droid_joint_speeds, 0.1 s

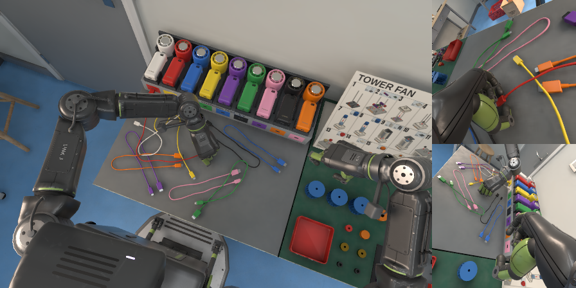R joints 85 72 -60 91 119 -91 -49, 429 -351 221, 0 0 -100, 28 96 1, 26, tips 16 19 106, 16 75 108, 6 44 74, -10 40 66, -21 39 60. L joints 85 21 -101 84 122 -65 -86, 420 -1 -4, 9 -3 -100, 71 70 4, 10, tips 18 -29 107, 18 -64 106, 6 -43 74, -10 -40 66, -22 -39 60. Torso joints 335. Base. Camera 167 -133 951, 30 10 -95, 35 -94 1

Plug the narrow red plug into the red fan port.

[0.00, 0.00, 0.00, 0.00, 0.00, 0.00, 0.00, 0.73, 0.000, 0.000, 0.000, 0.000, 0.000, 0.000, 0.000, 0.000, 0.000, 0.000, 0.000, 0.000, 0.000, 0.000, 0.000, 0.00, 0.00, 0.00, 0.00, 0.00, 0.00, 0.00, 0.94, 0.000, -0.010, 0.001, 0.000, 0.013, -0.005, 0.000, 0.000, 0.000, 0.000, 0.000, 0.000, 0.000, 0.000, 0.000, 0.000, 0.000, 0.000, 0.00]
